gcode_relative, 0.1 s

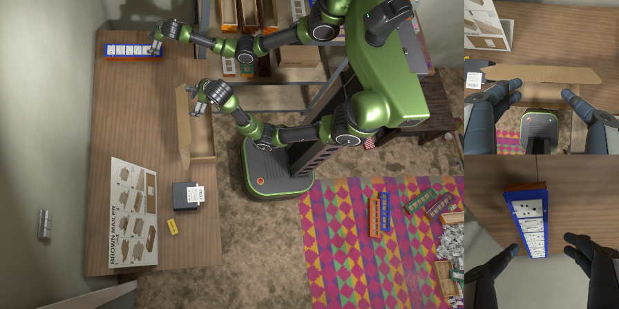R 778 -465 923, 50 0 -86, 1 100 0, 70, tips 0 -44 145, 12 42 147, -12 43 146. L 604 -19 1121, 39 3 -92, -4 -100 -5, 62, tips 0 40 145, 12 -39 146, -12 -39 147. Base. Camera 682 607 2367, -16 -30 -94, -98 11 13

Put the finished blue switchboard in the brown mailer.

T1 G91 G1 X0.1 Y0.3 Z-0.1 A0.0 B0.0 C0.0 S69.9
T2 G91 G1 X0.3 Y0.4 Z-0.2 A0.0 B0.0 C0.0 S62.9
M100 (base) 19.0 0.2 -0.2
